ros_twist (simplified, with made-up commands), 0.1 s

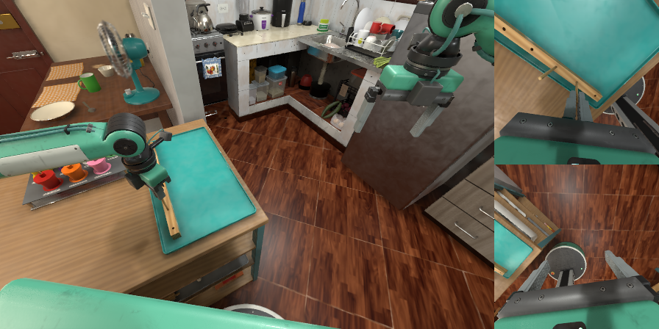R 521 -248 325, 0 0 -100, 0 -100 0, 110. L 420 299 120, 0 0 -100, -46 -89 0, 5. Base. Camera 134 11 577, 68 9 -72, 13 -99 0

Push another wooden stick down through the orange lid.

right_twist: {linear: {x: 0.000, y: 0.000, z: 0.000}, angular: {x: 0.00, y: 0.00, z: 0.00}}
right_gripper: {position: 0.110}
left_twist: {linear: {x: -0.010, y: -0.004, z: 0.119}, angular: {x: 0.00, y: 0.00, z: 0.00}}
left_gripper: {position: 0.000}
cmd_vel: {linear: {x: 0.000, y: 0.000}, angular: {z: 0.00}}
